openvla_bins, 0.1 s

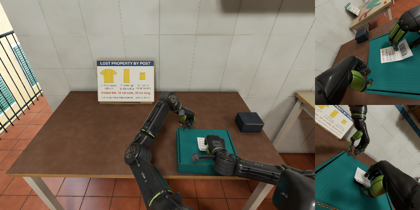R 242 206 839, 3 46 89, 10 -88 45, 25, tips 14 27 124, 21 66 125, 4 66 125, -13 66 121, -27 69 109. L 155 116 934, 2 84 54, -93 21 -30, 18, tips 15 -30 124, 21 -63 125, 4 -63 125, -13 -64 122, -28 -66 109. Base. Camera 1572, -1 -80 -60

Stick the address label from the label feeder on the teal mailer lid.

128 128 129 119 127 129 66 128 128 128 128 128 128 128 128 128 128 128 128 128 128 128 128 128 128 128 128 128 47 128 128 128 128 128 128 128 128 128 128 128 128 128 128 128 128 128 128
